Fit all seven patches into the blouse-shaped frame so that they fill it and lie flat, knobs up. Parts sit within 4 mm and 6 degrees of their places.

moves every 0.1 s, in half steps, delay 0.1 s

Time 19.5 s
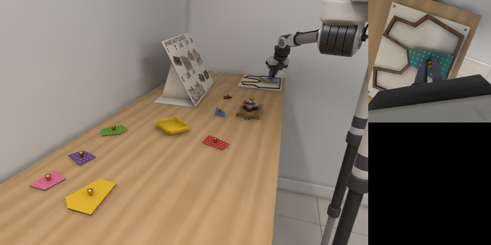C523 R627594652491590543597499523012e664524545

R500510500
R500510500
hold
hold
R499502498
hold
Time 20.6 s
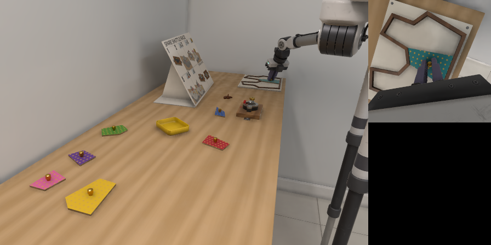C523 R627596652491589544597499523018e664525545

R500500500
R500496500
R499470498
R494440494499500503500
R474412469499494503500
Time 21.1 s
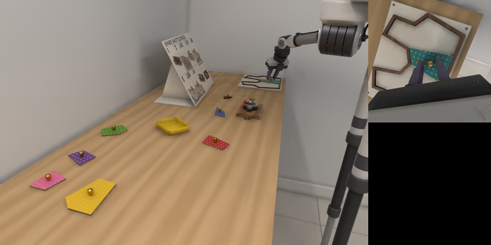C523 R627592652491590543597499523030e665524544

R450406436501488502500e538428470
R425428408503482501500e542430464
R413464390503478501500e535450468
R405488383501476502500e529470470
R402494382501476502500e522474477
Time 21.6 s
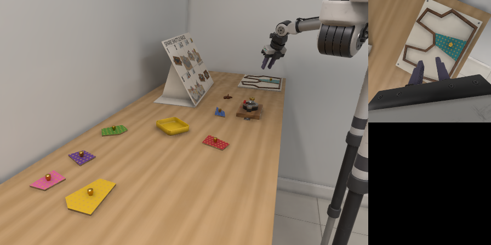C523 R611576632484589543593499536030e673509537

R400498379501476502500e514478483
R402498378501476502500e506482490
R403500380501476502500e497488499
R403500380501478502500e491486505
R403500380501476502500e484492513
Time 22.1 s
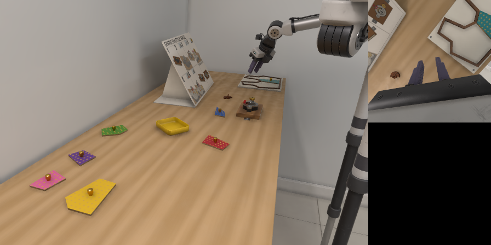C523 R586576602475588540584499554030e677504533

R403500380501476502500e475496521
R403498380499476503500e465496528
R403498380499476503500
R404498381501476502500
R406500380501478502500
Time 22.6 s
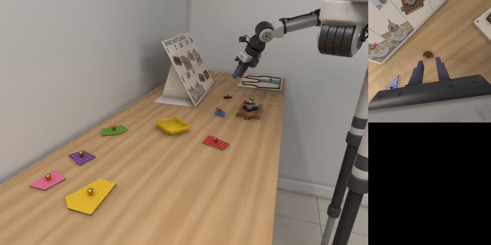C523 R561576571466587535571500570030e669502539

R406500380502478504500
R406500380502476504500
R406500380501476502500
R406500380501476502500
R404500381501478502500
